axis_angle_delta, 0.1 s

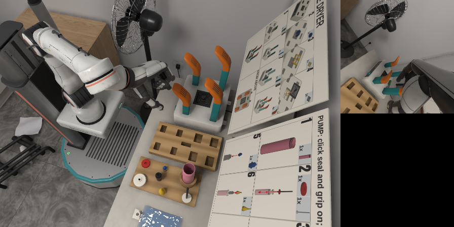R 538 -40 293, 51 0 -86, 1 100 0, 44, tips 21 21 176, 22 112 178, 9 62 105, -14 57 93, -30 55 85. Base. Camera 731 -470 979, -19 46 -87, 95 30 -4

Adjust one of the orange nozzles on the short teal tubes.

done
